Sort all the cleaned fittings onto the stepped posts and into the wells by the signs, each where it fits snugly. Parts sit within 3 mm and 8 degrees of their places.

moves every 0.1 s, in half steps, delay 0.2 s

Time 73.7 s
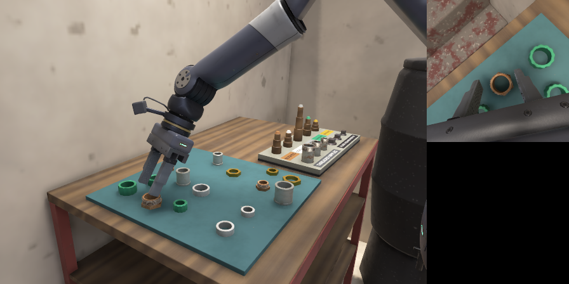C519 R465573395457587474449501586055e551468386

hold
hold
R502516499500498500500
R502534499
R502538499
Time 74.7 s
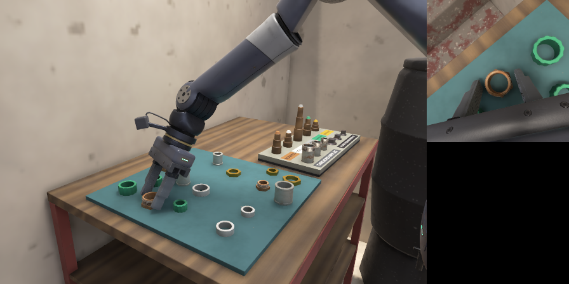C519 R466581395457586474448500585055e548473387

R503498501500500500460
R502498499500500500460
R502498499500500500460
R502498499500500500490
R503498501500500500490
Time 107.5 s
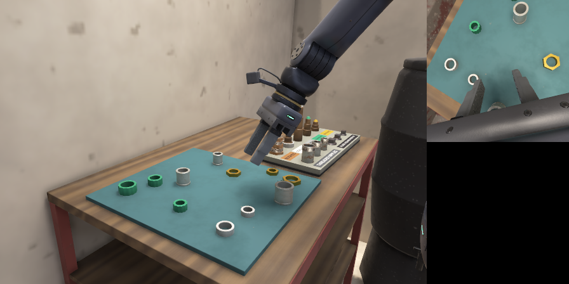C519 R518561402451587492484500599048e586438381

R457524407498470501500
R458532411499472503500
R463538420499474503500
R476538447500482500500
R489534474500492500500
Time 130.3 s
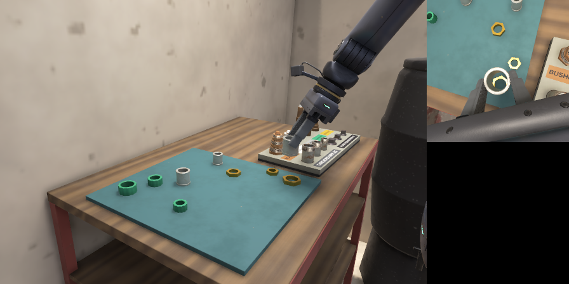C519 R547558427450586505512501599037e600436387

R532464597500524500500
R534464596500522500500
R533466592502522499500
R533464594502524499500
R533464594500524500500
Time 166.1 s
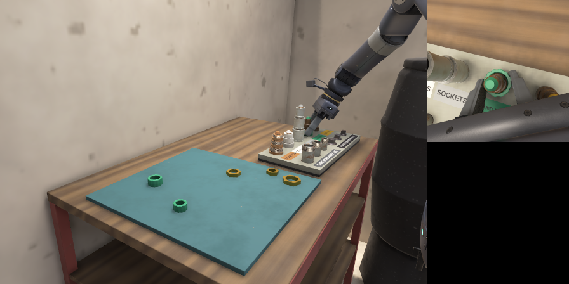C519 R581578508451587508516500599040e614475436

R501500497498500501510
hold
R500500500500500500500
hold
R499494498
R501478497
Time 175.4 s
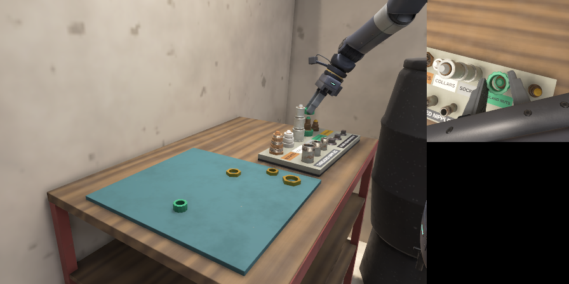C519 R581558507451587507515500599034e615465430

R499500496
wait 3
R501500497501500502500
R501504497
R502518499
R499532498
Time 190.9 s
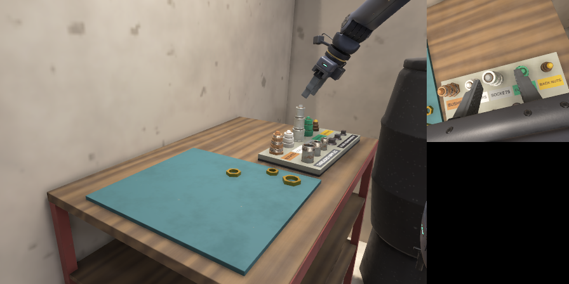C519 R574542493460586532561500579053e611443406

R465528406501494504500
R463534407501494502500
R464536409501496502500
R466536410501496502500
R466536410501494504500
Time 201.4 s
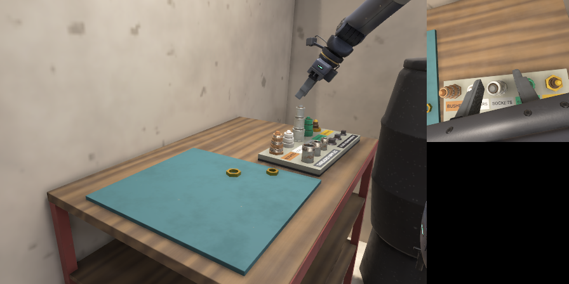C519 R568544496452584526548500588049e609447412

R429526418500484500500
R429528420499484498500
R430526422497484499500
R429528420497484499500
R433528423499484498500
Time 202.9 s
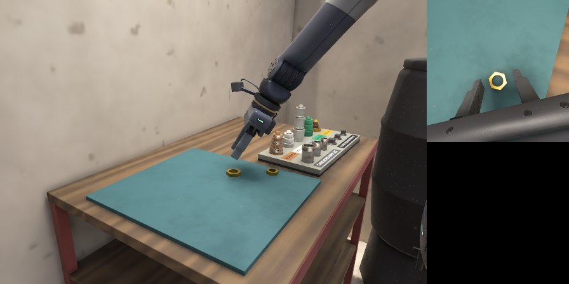C519 R512571435451587503507500600049e577451399

hold
hold
hold
hold
hold
R503498501
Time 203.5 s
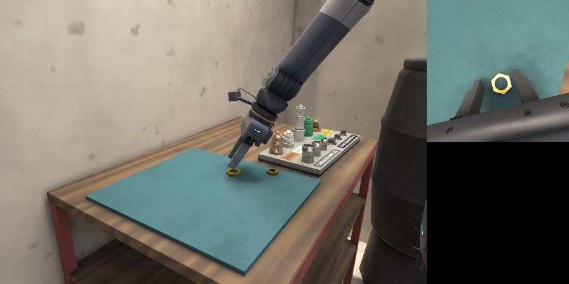C519 R511575434450587503506500600049e574453400

hold
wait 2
R502514499500502500500
R504526499
R502530499
R502524499
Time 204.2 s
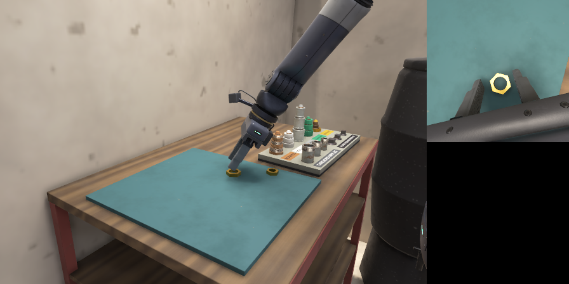C519 R511578434450587503507500600049e573455401

R502514499
R502504499
hold
hold
R502498499500500500460
R502498499500500500460
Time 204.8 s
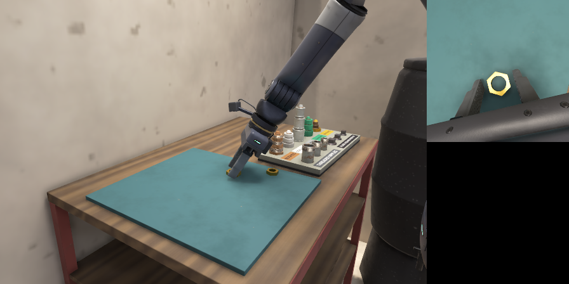C519 R511581434450587503507500600049e571457403

R502498499500500500460
R502498499500500500466
hold
hold
R502496499
R502478499
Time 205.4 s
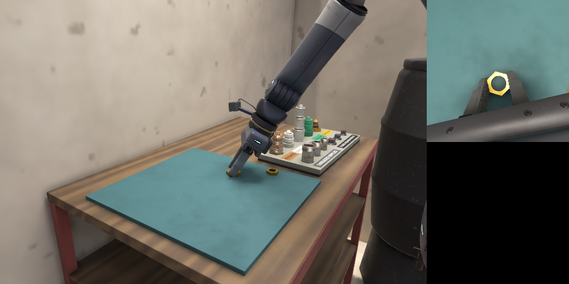C519 R511581434450587503507500600032e572457403

R503458503
R515436514500504500500
R528422529500506500500
R542420545500508500500
R552434556500512500500
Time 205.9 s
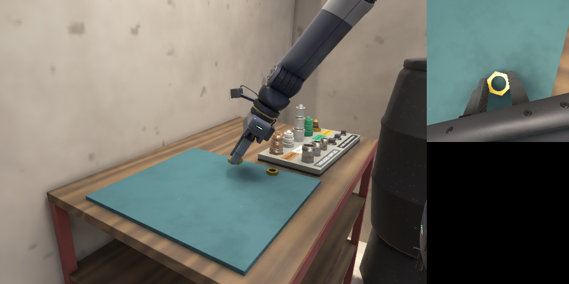C519 R513571436450587504509500600032e576452400

R562444566500514500500
R566452571500514500500
R566462571500514500500
R566466573500514500500
R569470574500514500500
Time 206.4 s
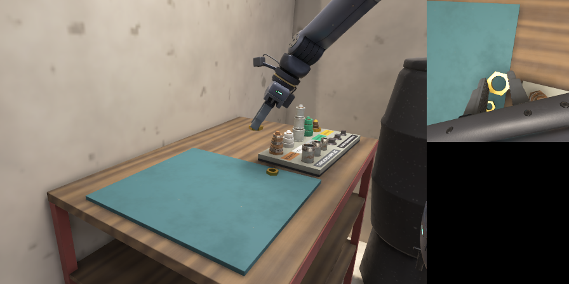C519 R531554455451587510522501598032e593443399

R570474578500516500500
R570478578502516499500
R571480576502516499500
R571482576500516500500
R572484577500516500500
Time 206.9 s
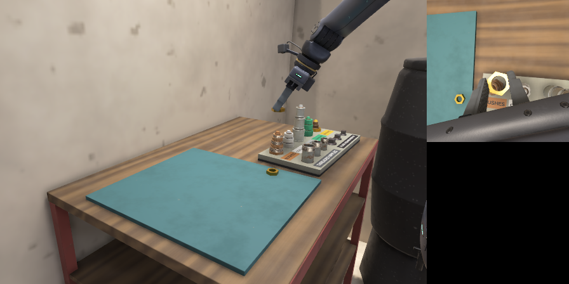C519 R548547474453587517534500594032e600443403

R572486579500516500500
R572488577502516499500
R572494577502516499500
R572498577500516500500
R572506577500516500500
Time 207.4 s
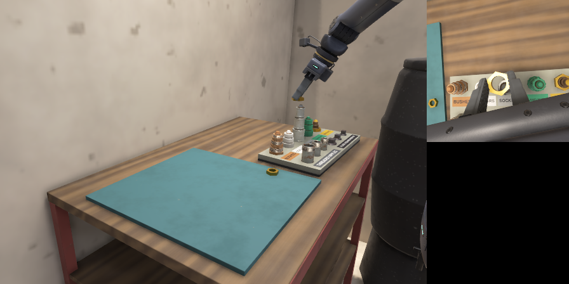C519 R568544496456587524548500588032e608447411

R569516576502516499500
R566530573502514499500
R561546564500512500500
R547564548500510500500
R529574530502508499500
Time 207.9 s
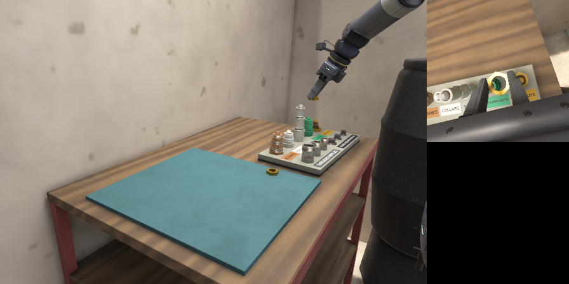C519 R587549516460587529559501580032e615457423

R513562513
R505546503
R501522497
hold
hold
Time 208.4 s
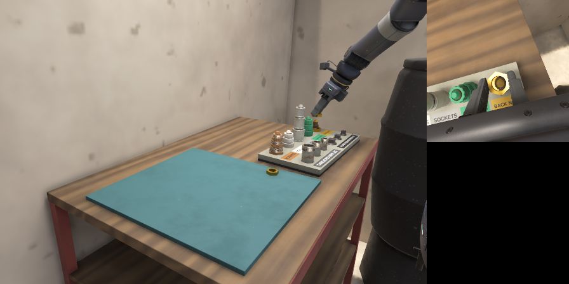C519 R592565523461587531563500578032e618468433

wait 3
R499496498
hold
R499498498
hold
hold
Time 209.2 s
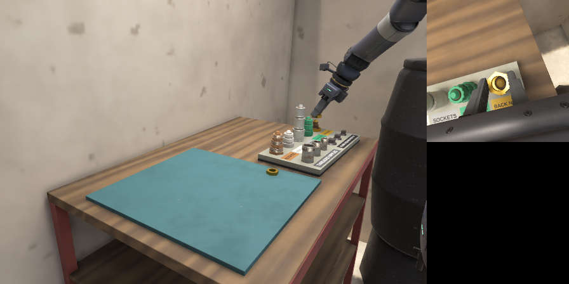C519 R592565522461587531563500578032e617468433

R499500498
R499506498
R499518498
R501528497
R501530497
R501526497
R499522498
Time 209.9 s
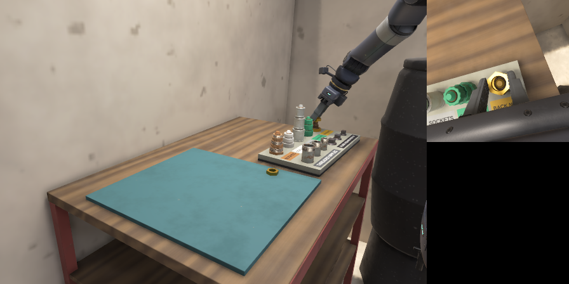C519 R592569522461587531563500578032e617470434

R499518498
R499510498
hold
hold
R501500497500500500510
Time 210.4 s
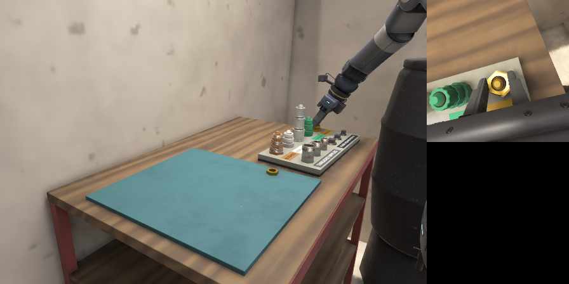C519 R592575522461587531563500578032e617474436

hold
hold
hold
R499486498
R499468498
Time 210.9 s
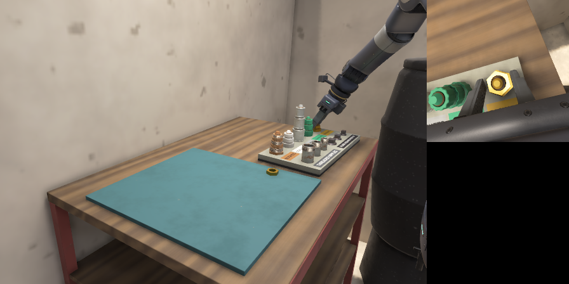C519 R592575522461587531563500578042e617474436

R496444495
R492422488500498500500
R485412473500494500500
R475412456500490500500
R463426439500486500500
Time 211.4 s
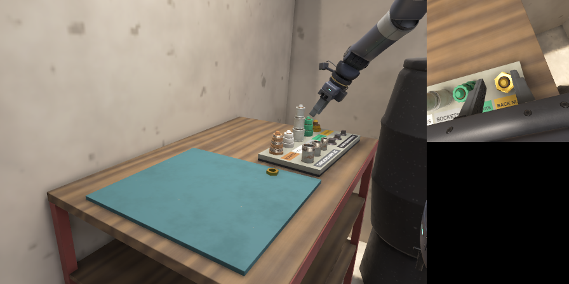C519 R591562521461587531562500578042e617467432

R452444425500484500500
R447460416498482501500
R446474413498480501500
R445486409500478500500
R443494409500478500500
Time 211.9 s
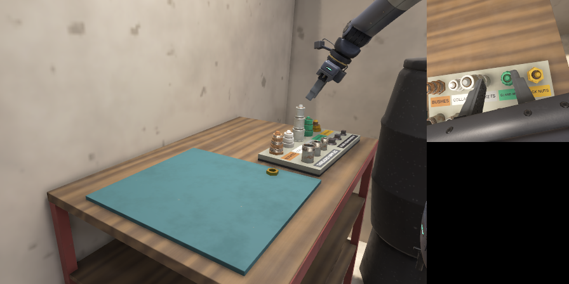C519 R579546502457587525550500586042e614451417

R443500409500478500500
R445506411498480501500
R445512411498480501500
R445514409500478500500
R445518409500478500500
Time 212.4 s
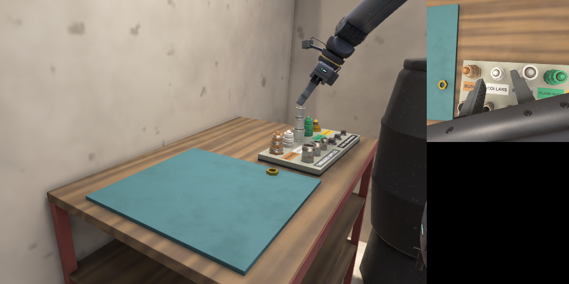C519 R564546477453587516532500595042e608443405

R445520411500480500500
R445526411498480501500
R448532412498480501500
R452540419500482500500
R453552423501482502500
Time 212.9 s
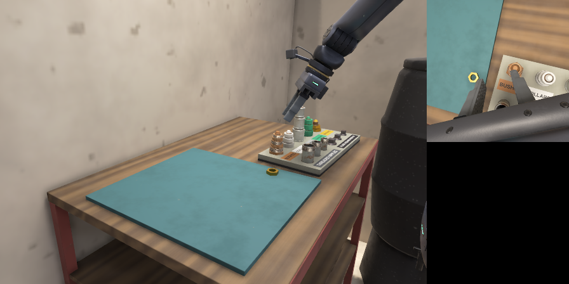C519 R548552453451587506513500599042e602439397

R459564433499484503500
R472572452498490501500
R484568471500494500500
R494552487
R501532497
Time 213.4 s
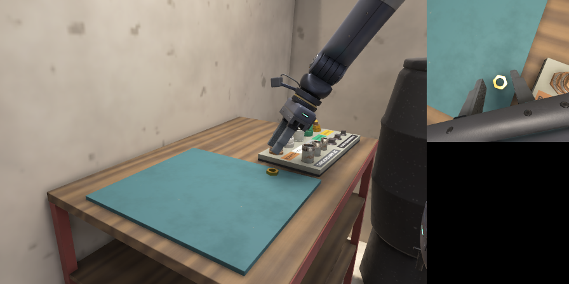C519 R537569436450587499500501600042e592444400

R502514499
hold
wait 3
R503498501
hold
hold
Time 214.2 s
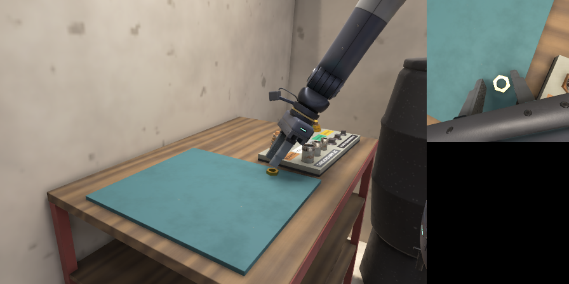C519 R537575435450586499499500600042e588448404

hold
R502514499
R502528499500498500500
R502532499
R502524499
R502512499
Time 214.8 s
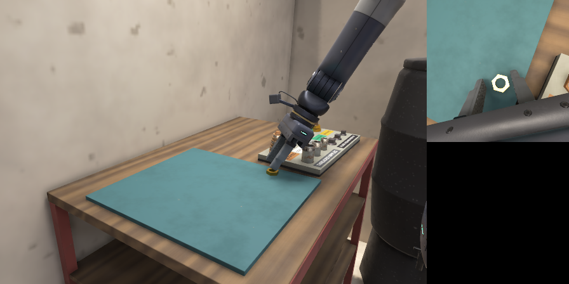C519 R537579435450586499498500600042e586452407

R502504499
hold
hold
R500498500500500500460
R500498500500500500460
R502498499500500500460
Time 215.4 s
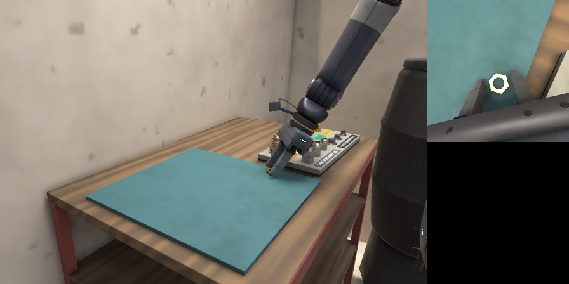C519 R537581435450586499498500600042e585453408

R502500499500500500466
hold
hold
R500496500
R500480500
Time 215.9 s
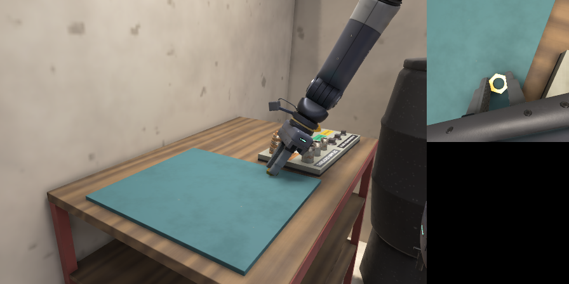C519 R537581435450587499498500600027e585453408

R503458501
R507432508500502500500
R515416520500506500500
R525416538500510500500
R535424554500512500500
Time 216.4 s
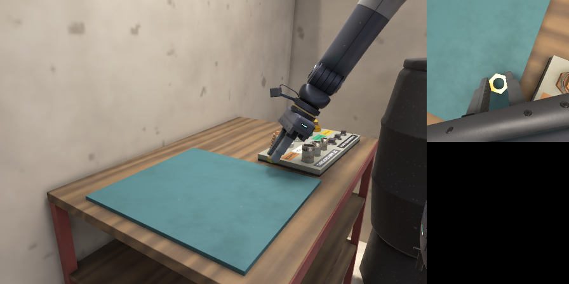C519 R538570437450587499499500600027e589447403

R541434567500514500500
R548444575500518500500
R549458579500518500500
R550464582500518500500
R553472586500520500500
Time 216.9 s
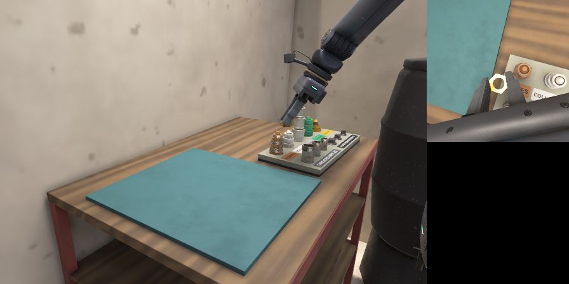C519 R549552453450587506513501599027e601440397

R557476589500520500500
R557480589502520499500
R557484589502522499500
R557488589502522499500
R557492589500520500500
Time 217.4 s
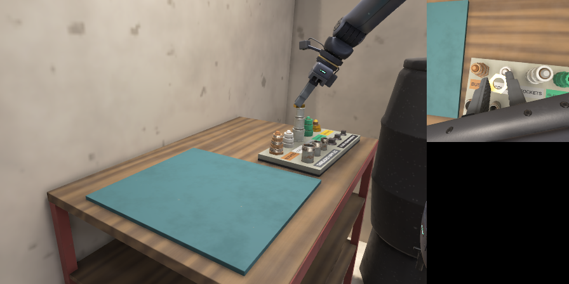C519 R564545477452587515531501595027e608442403

R557496589500520500500
R557502589502522499500
R556508587502522499500
R555516585500520500500
R552530582500518500500
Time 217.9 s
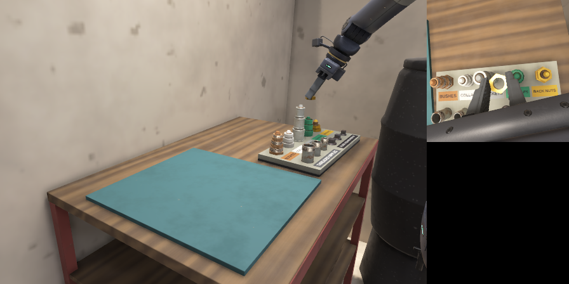C519 R579545502457587524549500587027e613449415

R547546573502518499500
R537562555502514499500
R523572537502510499500
R509560516
R505544503
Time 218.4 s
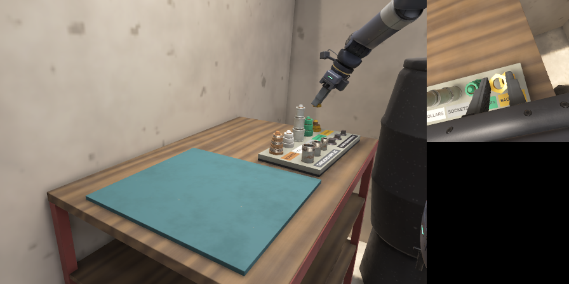C519 R591557521461587530562501579027e617463429

R501520497
hold
R499498498
hold
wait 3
R499498496
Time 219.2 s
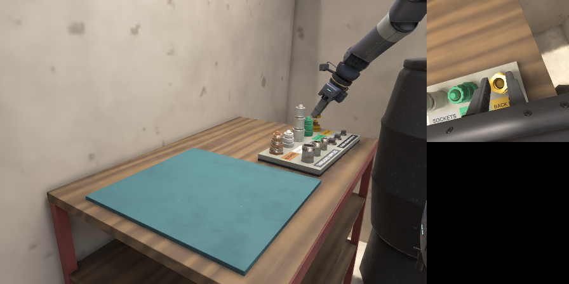C519 R592565523461587531563500578027e617469433

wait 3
R502500499
R502504499
R501516497
R499526498
R499528498
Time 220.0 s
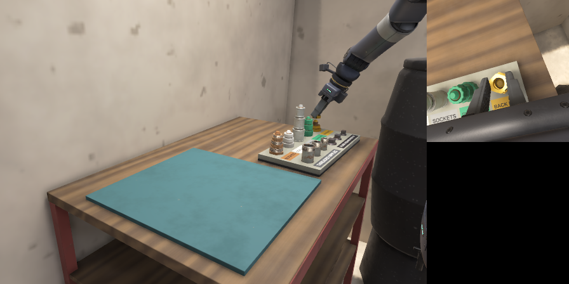C519 R592566522461587531563500578027e617469433

R499524498
R499512498
R499502498
hold
hold
